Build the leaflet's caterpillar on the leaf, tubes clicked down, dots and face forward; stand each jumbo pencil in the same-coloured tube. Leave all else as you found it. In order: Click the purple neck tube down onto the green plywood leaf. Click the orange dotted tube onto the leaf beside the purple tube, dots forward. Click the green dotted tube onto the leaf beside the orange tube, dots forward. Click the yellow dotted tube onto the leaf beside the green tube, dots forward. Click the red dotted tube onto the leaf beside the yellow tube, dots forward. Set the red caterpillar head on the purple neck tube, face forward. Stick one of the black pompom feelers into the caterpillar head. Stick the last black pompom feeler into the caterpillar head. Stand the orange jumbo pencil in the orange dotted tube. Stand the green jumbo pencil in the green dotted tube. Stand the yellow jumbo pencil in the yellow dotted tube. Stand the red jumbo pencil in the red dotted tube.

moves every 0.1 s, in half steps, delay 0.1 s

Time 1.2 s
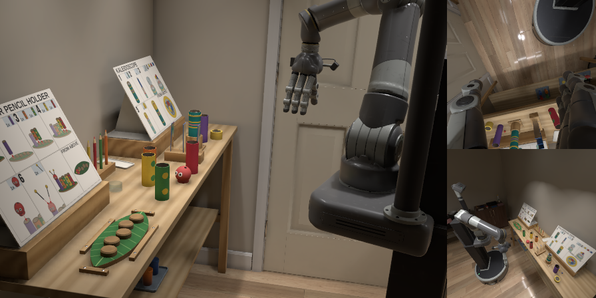C517 R573592680500600500450500413152t500408676i530590678m500590678r470590678e616504593

hold
B500500495
B500500482
B500500465
R503500501 B500500451
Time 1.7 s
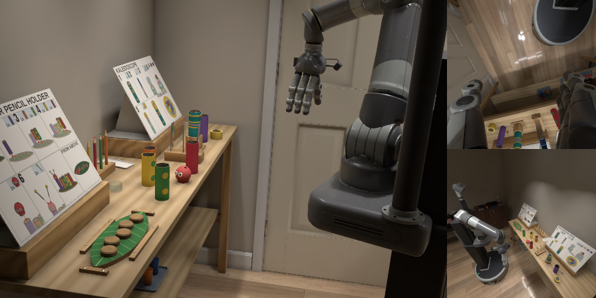C517 R581592682500600500445500416152t500408676i530590678m500590678r470590678e619504593

R504500500 B500500441
B500500436
B500500436
B500500441
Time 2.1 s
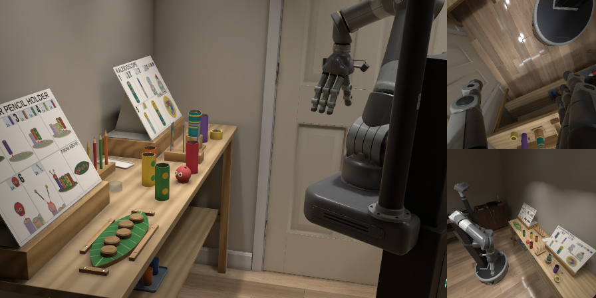C517 R608592685500600500431500428152t500408676i530590678m500590678r470590678e628504590

B500500451
B500500465
R498500501 B500500482
R496500502 B504500495
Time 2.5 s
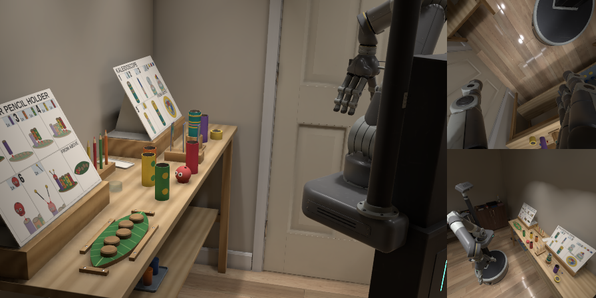C517 R624592684500600500423500436152t500408676i530590678m500590678r470590678e633504588

R496500500 B514500501
R496500502 B527500501
B540500501
B549500501
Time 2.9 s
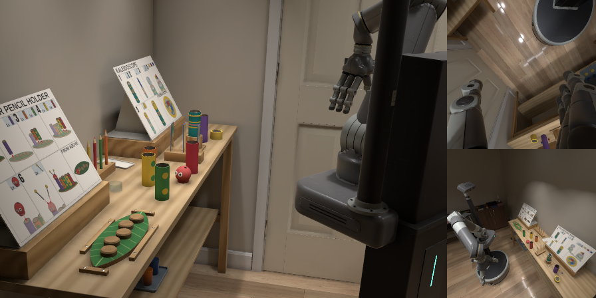C517 R616592693500600500423500436152t500408676i530590678m500590678r470590678e626504596

B556500501
B559500500
B559500500
B556500500
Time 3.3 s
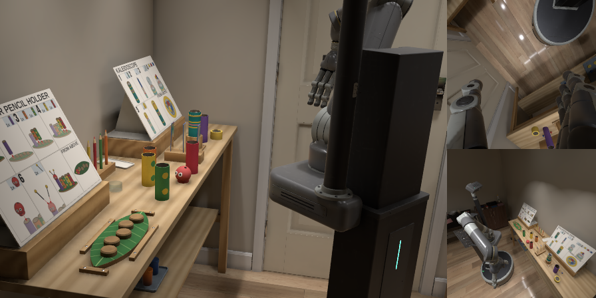C517 R599592713500600500423500436152t500408676i530590678m500590678r470590678e610504616

B549500500
B540500500
B528500501
B514500501
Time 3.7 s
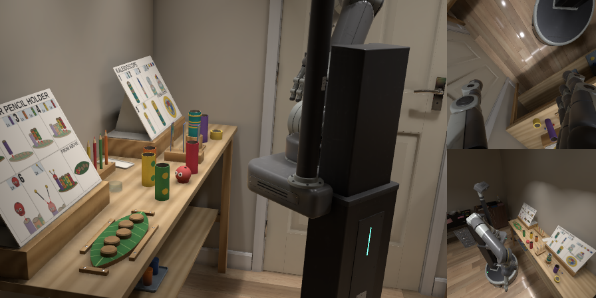C517 R588593727500600500423500436152t500408676i530590678m500590678r470590678e598504630

hold
hold
hold
hold
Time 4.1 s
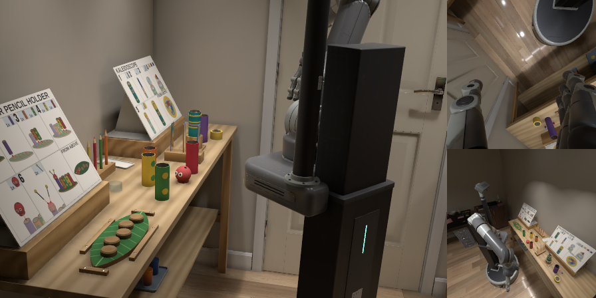C517 R587592727500600500423500436152t500408676i530590678m500590678r470590678e597504631

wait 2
Ri500503499r500503499
Ri500513494r500513494
Ri500520490r500520490
Ri500528482r500528482
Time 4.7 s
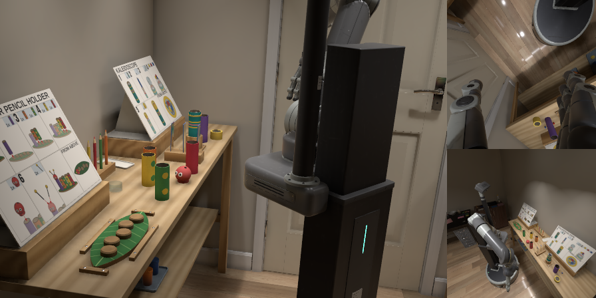C517 R587592727500600500423500436152t500408676i530597675m500590678r470597675e597504631

Ri500522485r500522485
Ri500515489r500515489
Ri500508494r500508494
hold
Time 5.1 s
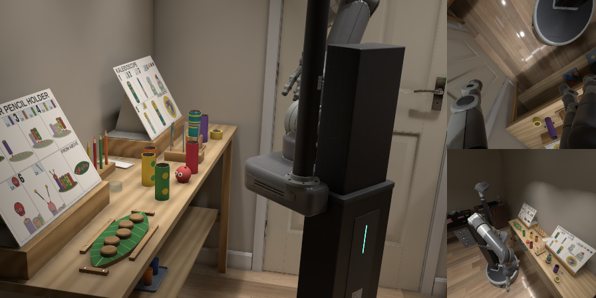C517 R587592727500600500423500436152t500407676i530624658m500590678r470624658e597504631

Rt500501500m500499500
R481502507500502500500t500509500m500491500
R454504520501504502500t500512500m500488500
R427508532504508503500t500511500m500489500
R406512540504510503500t500509499m500490499
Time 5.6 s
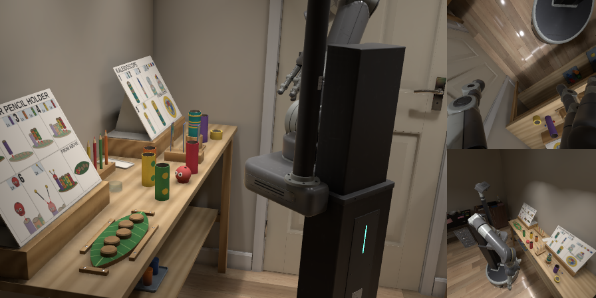C517 R581593730499600501422500438140t500417677i530625657m500580679r470625657e596505635

R399512543506512504500t500508499m500489499
R401510543507512505500t500507500m500489500
R410510538507512505500t500507500m500488500e486518543
R416510537506512504500t500507500m500488500
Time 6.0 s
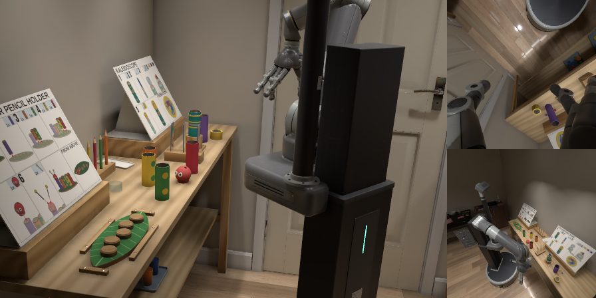C517 R559596739497600504416500445119t500425676i530625657m500567678r470625657e592509646

R421510535506512504500t500508500m500488500
R424508531506512504500t500508500m500488500
R431506527506510504500t500508500m500488500
R435508527506508504500t500509500m500488500
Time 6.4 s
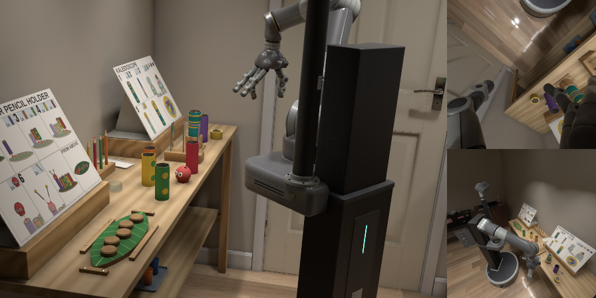C517 R541598747495600508411500454096t500433676i530625657m500553678r470625657e586513654

R439508526506508504500t500509500m500488500
R442506522506508504500t500510500m500495500
R444506521504506503500t500510500m500495500
R448506521504506503500t500510500m500497500
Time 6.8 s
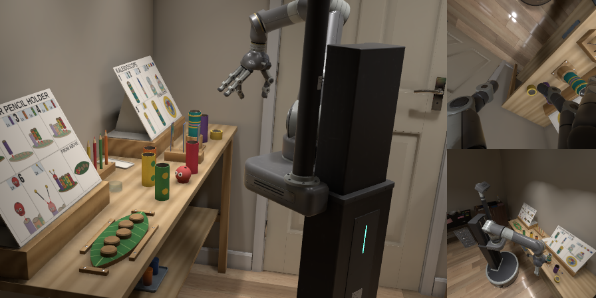C517 R528599752494599512409499459075t500443676i530625657m500542678r470625657e579516660

R450510520505506502500t500511500e480518523
R453508517504506500500t500511500
R454506516503504501500t500503499i500499501m500494499r500499501
R455506518504504503500t500511498i500496503m500480496r500496503
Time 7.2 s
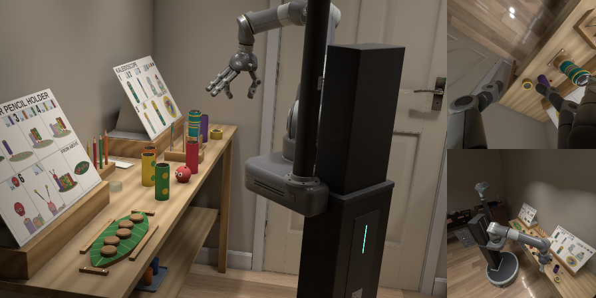C517 R517601756494599514407500464061t500455676i530625657m500539678r470625657e574520665

R459508516t500503499i500499500m500497499r500499500
R461508515503502501500t500512498i500498502m500489497r500498502
R461508515t500500501i500503497m500511502r500503497
R461508512
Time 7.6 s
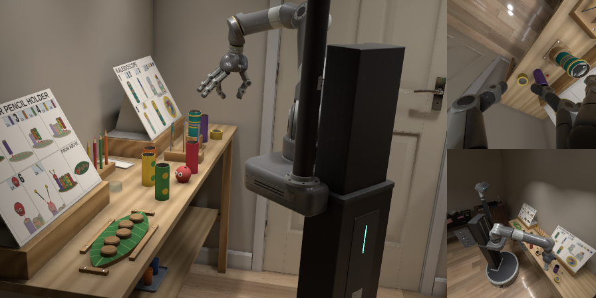C517 R507603760493599516406499466043t500462675i530623658m500528676r470623658e568524669

R463510511
R466510512i500505496r500504496
R467510514t500499500i500505496r500505496
R468510512
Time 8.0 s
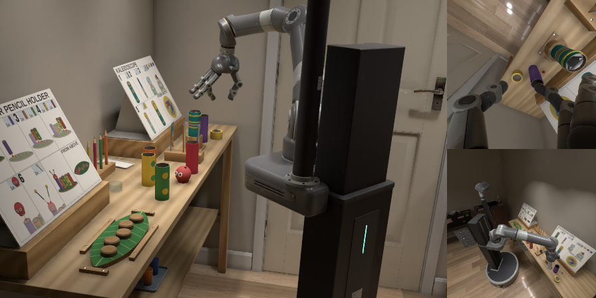C517 R499605763493598516406499466055t500460676i530621660m500538678r470620661e562528673

R469512509i500502498
R470512511
R472514512
R473516509
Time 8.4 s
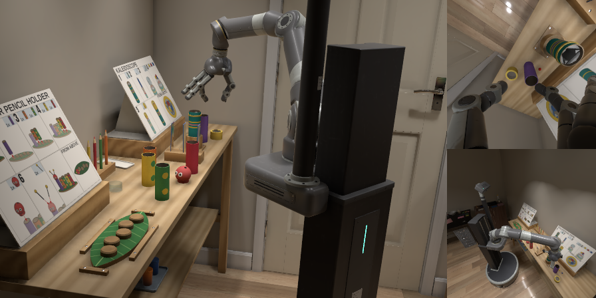C517 R492608765493598516406499466055t500459676i530624657m500538678r470625657e556533676

R475518508
R478518509
R481522507
R484522508
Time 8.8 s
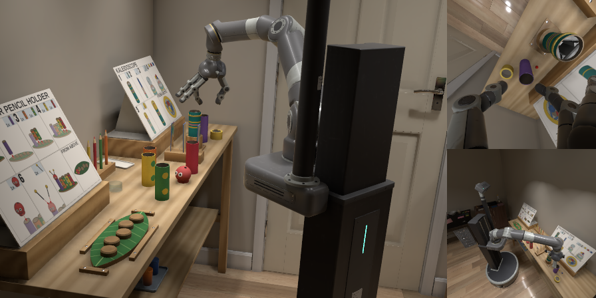C517 R487612767493598516406499466055t500459676i530625657m500538678r470625657e552537678

R487522506
R489522505
R493518504
R497516504
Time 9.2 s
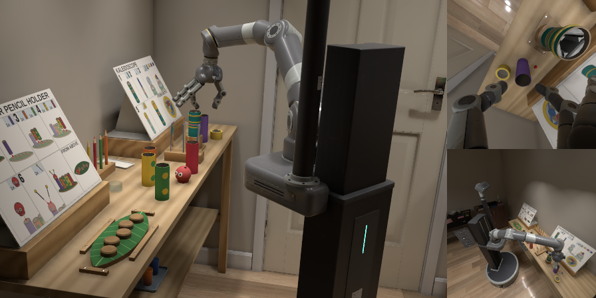C517 R484617768493598516406499466055t500459676i530625657m500538678r470625657e550540680

R501510502e505508506
R500504500
R500500500
hold
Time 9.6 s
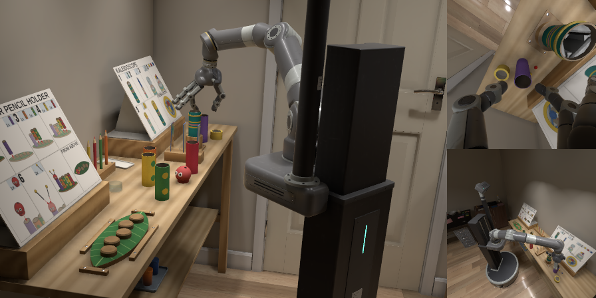C517 R484619769493598516406499466055t500459676i530625657m500538678r470625657e550541681

hold
R496508502500506500500
R492520502500514500500
R490530503500514500500
R496534504500508500500t500501500m500499500
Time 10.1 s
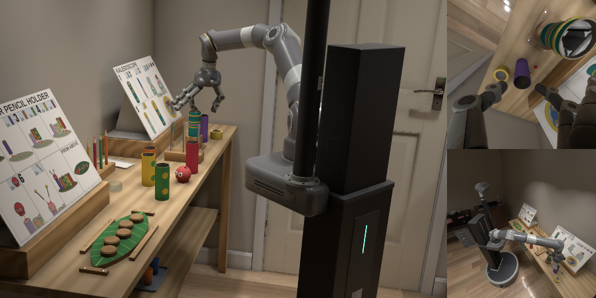C517 R483622769494598517404499472055t500459676i530625657m500538678r470625657e548543681

R500530504t500505500m500495500
R499524503
R498516501500500500500t500505500m500495500
R499512503t500505500m500495500
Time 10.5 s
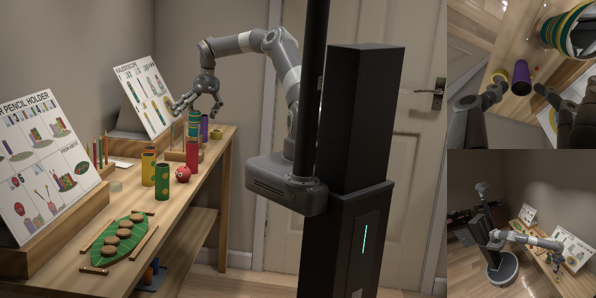C517 R483628770495598517403499474048t500463676i530625657m500534678r470625657e548545683

Rt500505500m500495500
R500502500t500505500m500495500
Rt500501500m500499500
Rt500504498i500498502m500493498r500498502
